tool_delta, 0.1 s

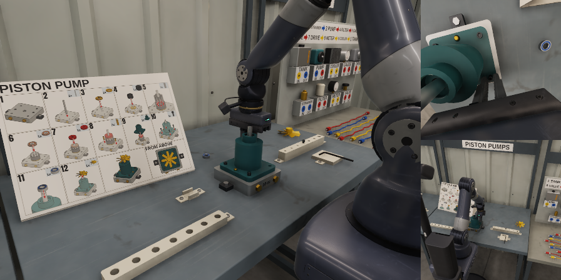R 111 296 718, 0 100 0, -71 0 70, 15. Base. Camera 352, 0 34 94, 100 -1 0

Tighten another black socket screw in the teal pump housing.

R501501500500500455509 B500500500
